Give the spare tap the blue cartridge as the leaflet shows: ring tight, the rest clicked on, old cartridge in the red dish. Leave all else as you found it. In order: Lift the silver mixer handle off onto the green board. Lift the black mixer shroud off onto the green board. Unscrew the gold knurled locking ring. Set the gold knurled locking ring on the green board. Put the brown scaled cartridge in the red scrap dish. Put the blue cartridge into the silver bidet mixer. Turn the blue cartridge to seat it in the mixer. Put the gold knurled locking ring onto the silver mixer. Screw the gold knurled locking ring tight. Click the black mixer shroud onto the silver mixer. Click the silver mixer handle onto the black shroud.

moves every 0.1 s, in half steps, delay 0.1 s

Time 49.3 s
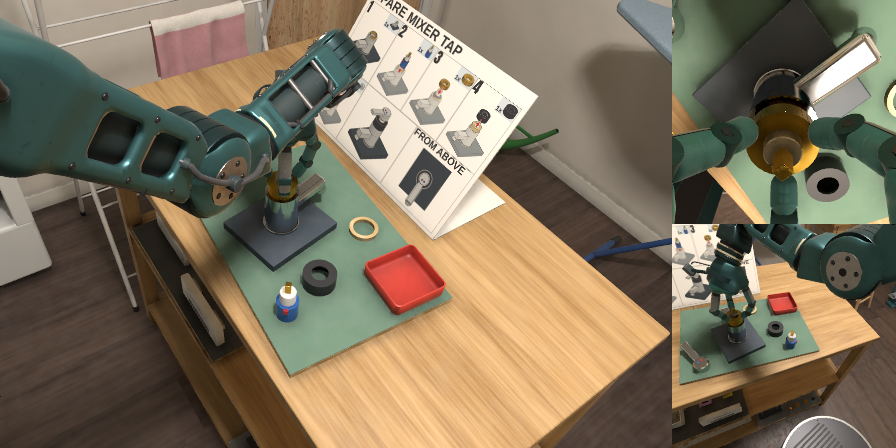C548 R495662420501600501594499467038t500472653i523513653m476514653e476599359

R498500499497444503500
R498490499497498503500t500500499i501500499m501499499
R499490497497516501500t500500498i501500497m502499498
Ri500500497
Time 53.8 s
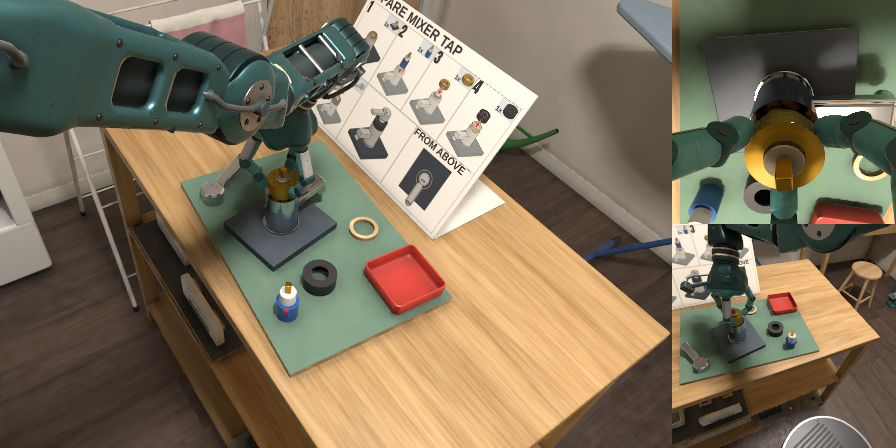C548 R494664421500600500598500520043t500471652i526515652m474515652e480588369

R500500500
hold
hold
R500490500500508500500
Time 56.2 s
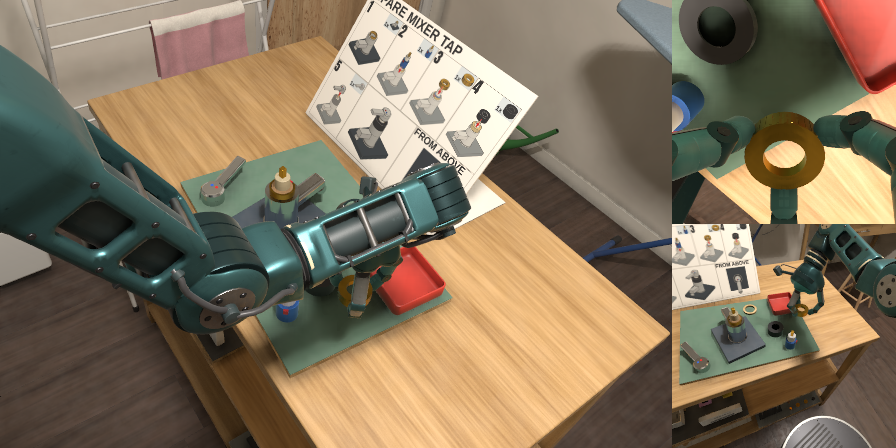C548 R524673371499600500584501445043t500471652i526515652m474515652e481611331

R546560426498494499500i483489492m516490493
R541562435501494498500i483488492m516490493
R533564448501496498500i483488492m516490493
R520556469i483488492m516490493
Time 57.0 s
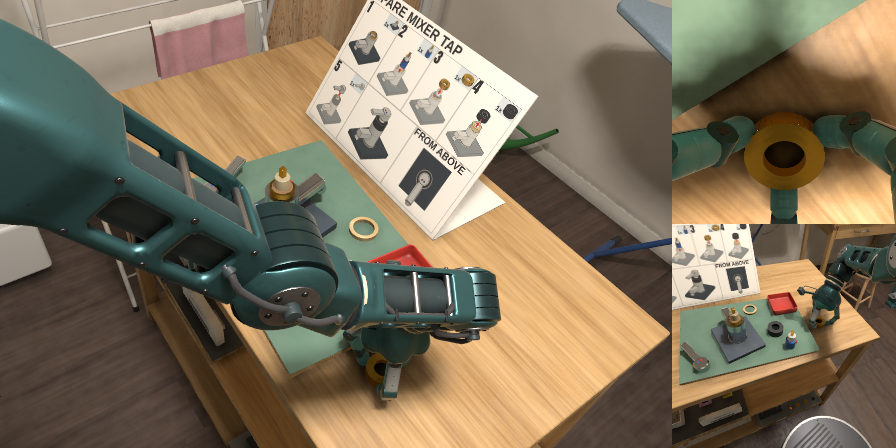C548 R535693354500600500586500449043t500471652i526515652m474515652e496602327

Ri483488493m516490493
Rt500512496i486490494m514491495
Rt500505498i494496498m506496498
R497504501500504500500t500499500i501500500m499500500
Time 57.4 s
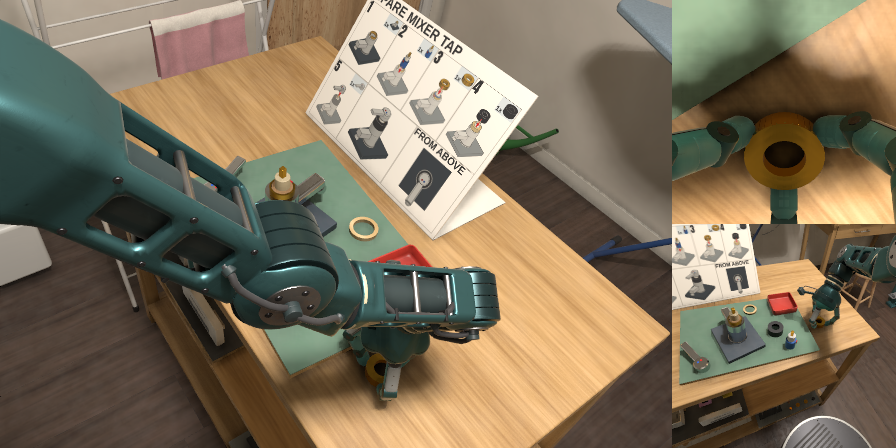C548 R535693354500600500586500449043t500471652i526515652m474515652e497602327

R497504501500502500500t500499500
R498502499499498502500t500499500i501501500m499501500
R497482501499498502500t500498500i502501500m498501500
R496456505500502500500t500495500i504502500m496502500
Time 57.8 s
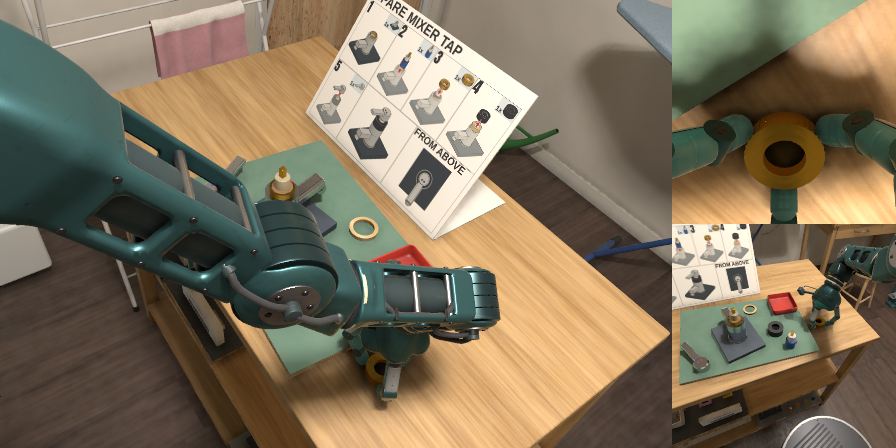C548 R535693354500600500586500449047t500468652i528516652m472516652e497602327

R483434526500506500500t500493500i506503500m494503500
R465424550498506499500t500495500
R453426569498506499500m497501500
R448432578500506500500
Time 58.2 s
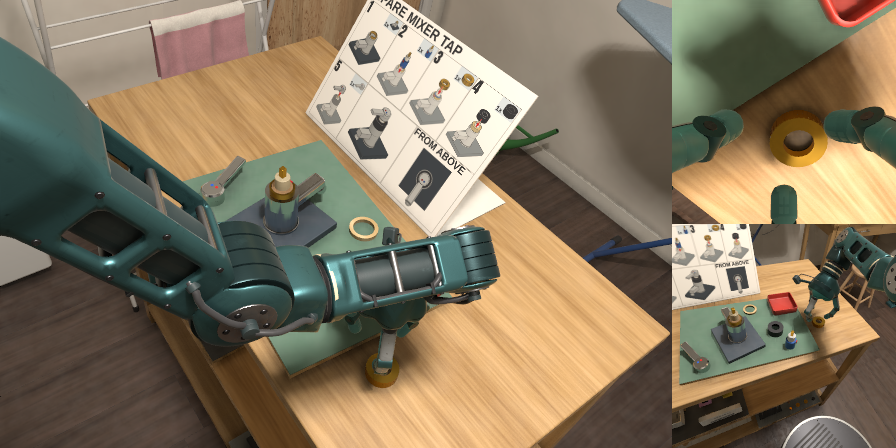C548 R531679361501600500584499446059t500462652i533519652m467519652e487609327

R447438582501508503500
R448442584
R448444584
R446446586
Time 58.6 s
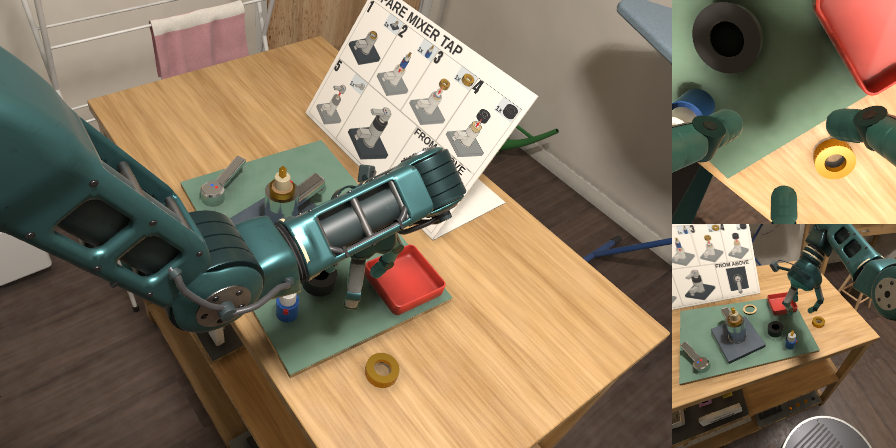C548 R521667378500600500582500442060t500462652i533519652m467519652e480611331

R445448588500498500500
R445452588500496500500
R445456588502494501500
R445458590502494501500
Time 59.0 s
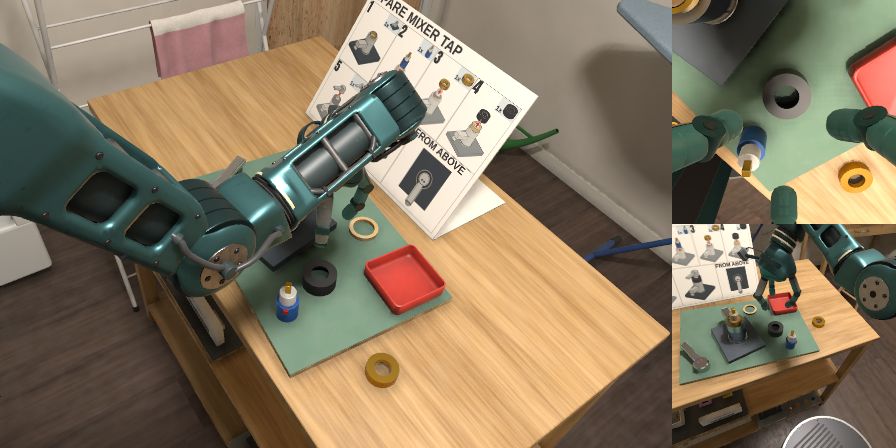C548 R509656396500600499583499444060t500462652i534519652m467519652e477610340

R444466591499494502500
R444474591499494502500
R453496575502494501500
R466518554
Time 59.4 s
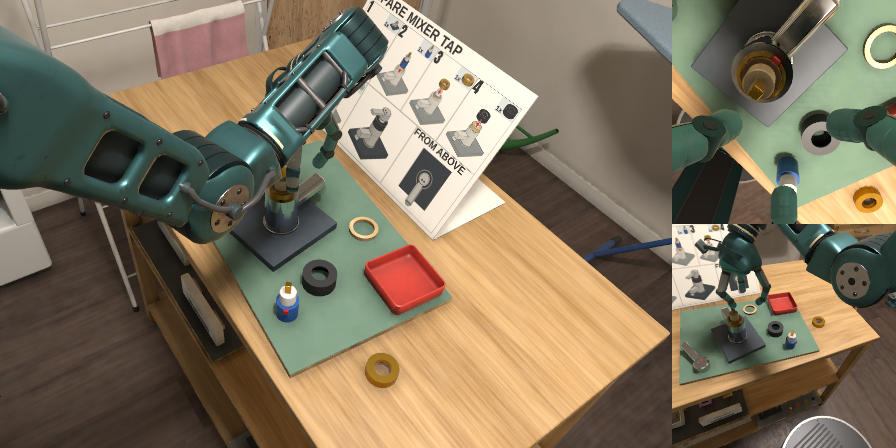C548 R498650415500600499585500448060t500462652i534519652m467519652e476604352

R480522529502498501500
hold
hold
hold
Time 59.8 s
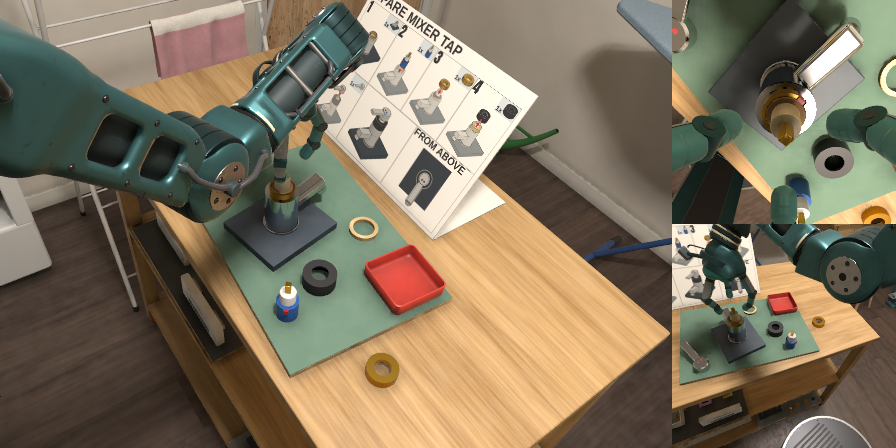C548 R494653421500600500586500449060t500462652i534519652m467519652e474602356

hold
hold
R502524501t500504500i497498500m503498500
R502546501i496498500
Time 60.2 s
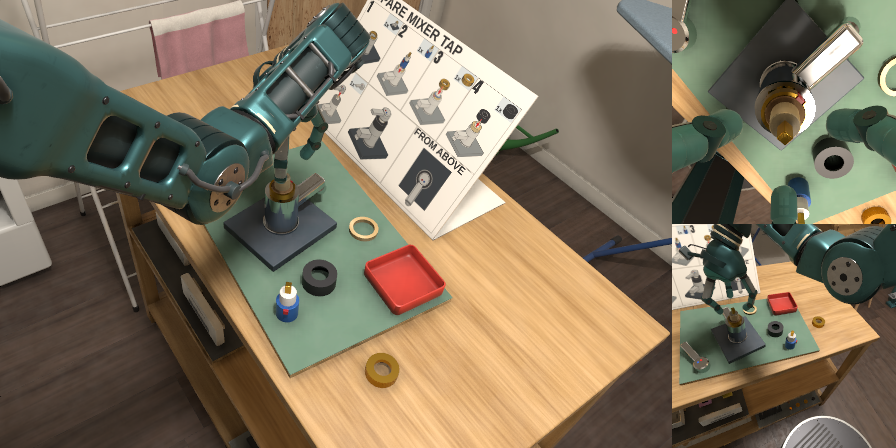C548 R494653421500600500586500449060t500462652i534519652m467519652e474602356

R500550500t500504500
R500540500t500504500i496498500m503498500
R500524500t500504500i496498500m503498500
Rt500504500
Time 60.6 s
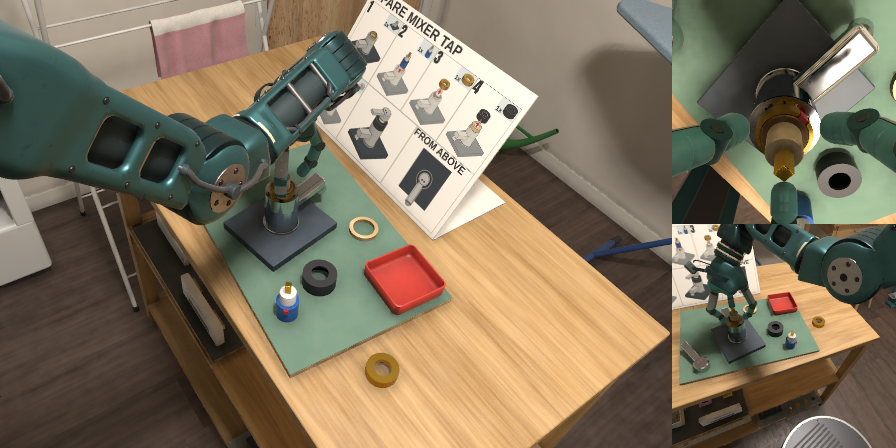C548 R494663420500600500586500449049t500468652i528516652m471517652e474602356

Rt500504500i496498500m503498500
Rt500504500i496498500m503498500
Rt500504500
Rt500504500i496498500m503498500
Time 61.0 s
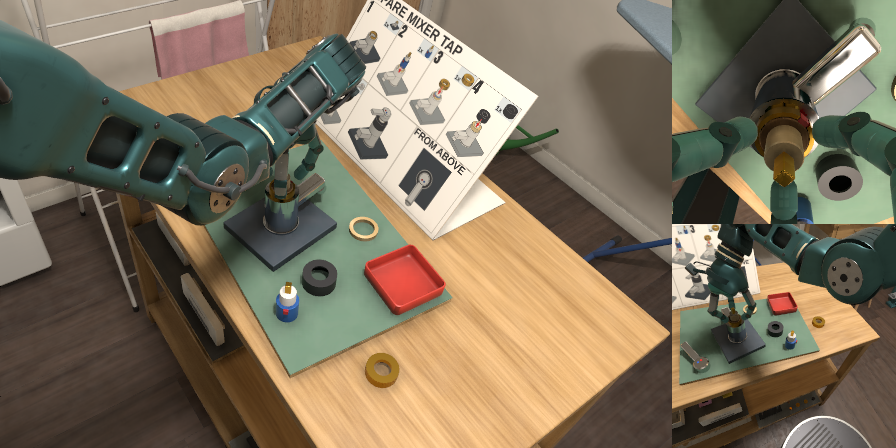C548 R494663420500600500586500449041t500473652i525514652m474515652e474602356

Rt500504500i496498500m503498500
Rt500504500
Rt500504500i496498500m503498500
Rt500504500i496498500m503498500
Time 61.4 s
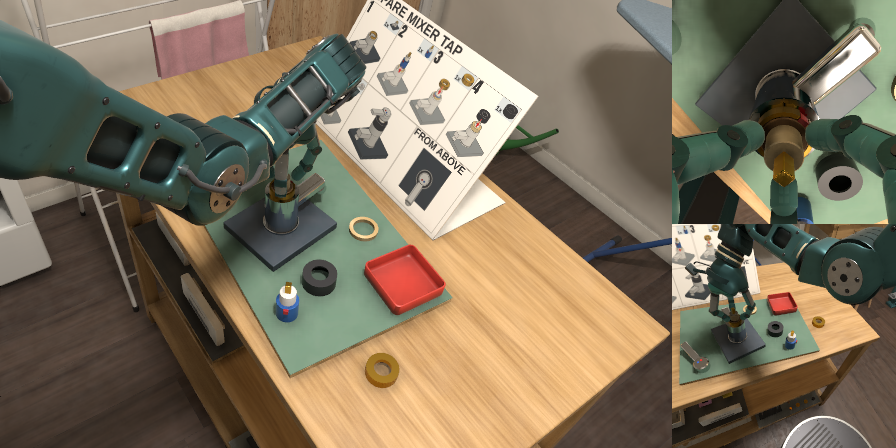C548 R494663420500600500586500449032t500477652i521512652m477513652e474602356

Rt500504500
Rt500504500i496498500m503498500
Rt500504500i496498500m503498500
Rt500499500i496498500
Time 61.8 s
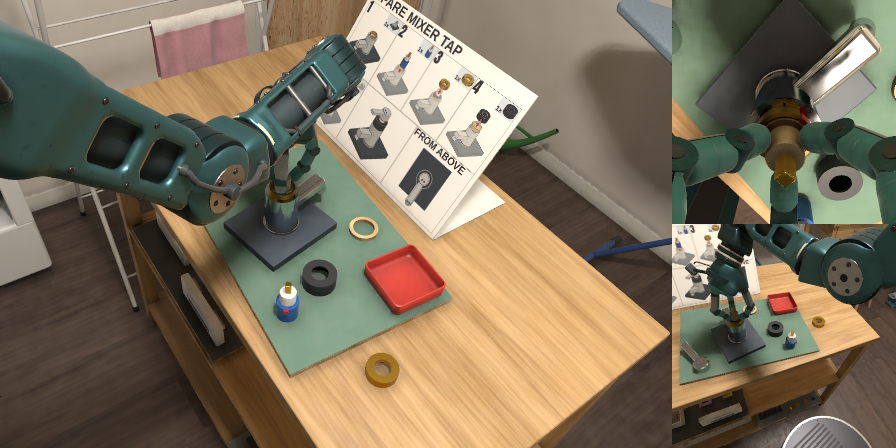C548 R494663421500600500586500449024t500482652i517510652m480511652e474602356

Ri501500500m503498501
Rm503498501
R500498500t500504499i495497498m503498499
R500484500t500509497i489494495m508495495
R500466500t500510496i486492494m510494494
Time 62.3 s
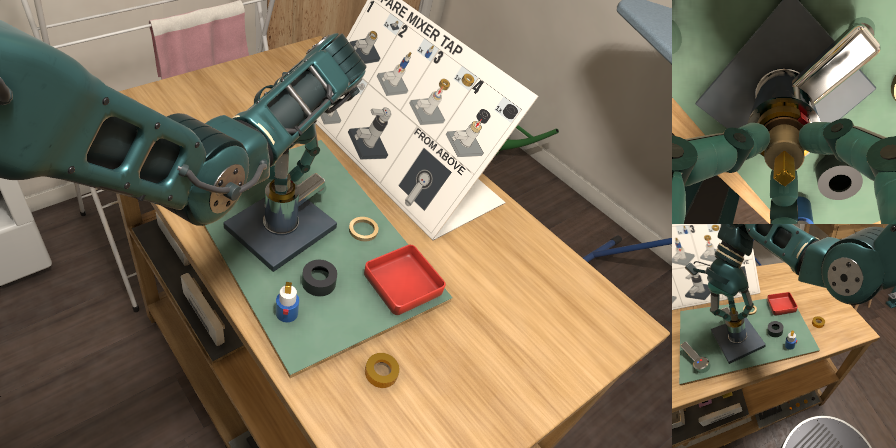C548 R494663420500600500586500449022t500481652i517510652m483510653e474602356

R505444497500504500500t500511495i486492493m512493493
R515434492500510500500
R540450479500522500500
R563480465500530500500t500511495i484491492m513492493
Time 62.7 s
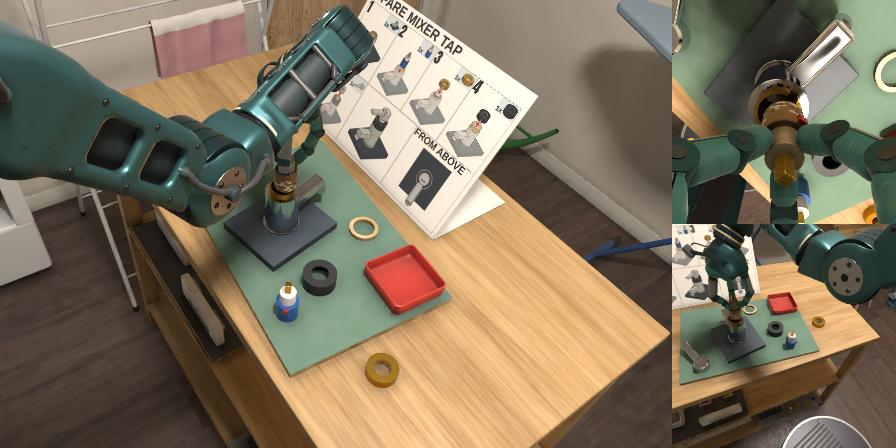C548 R496651420500600501583500445019t500483652i515509652m484510652e474603355

R576506459498534499500t500513494i482490490m515491492
R580518460498536499500t500510496i486493493m511494494
R578524459500536500500
R576528459500536500500i486493493
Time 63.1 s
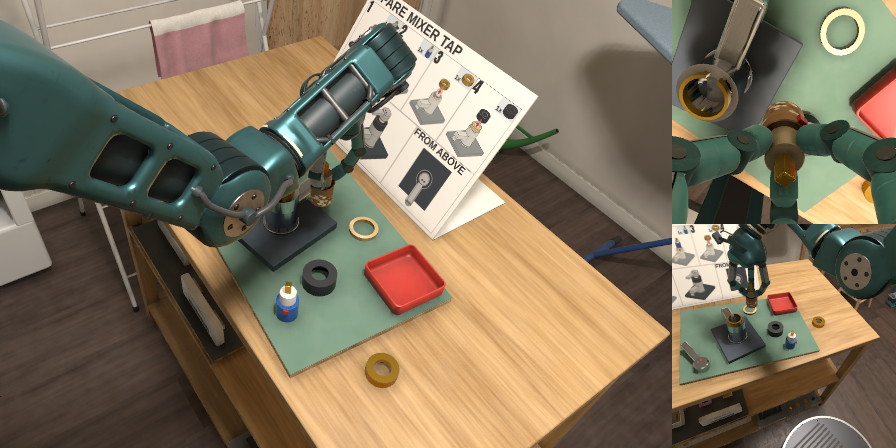C548 R512653411500600500567500426019t500483652i515509652m484510652e480603350

R575530461500534500500
R575530461501534498500t500511494i484492491m513493493
R573532460501536498500t500513494i482491490m515492492
R573536462501536498500t500514493i480490489m516491491
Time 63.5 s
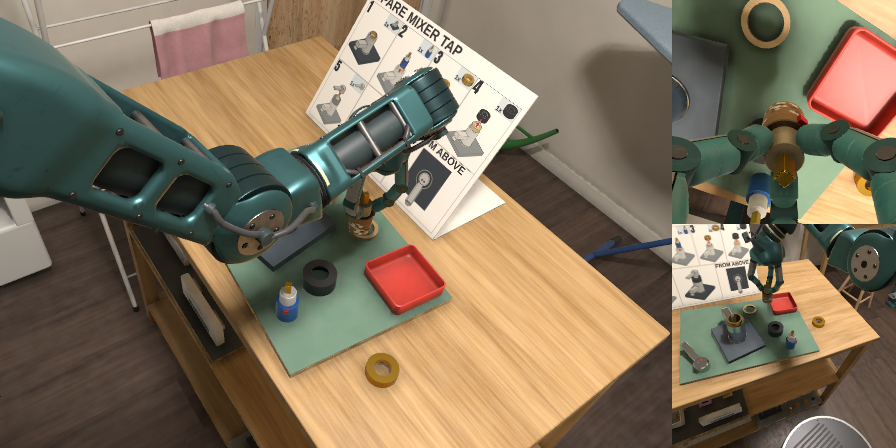C548 R528659403500600500546500411019t500483652i515509652m483510652e485603345

R572538464501534498500i480490489
R568538465500534500500i480490489
R553534471500528500500i480490489
R540528479499520497500i480490489
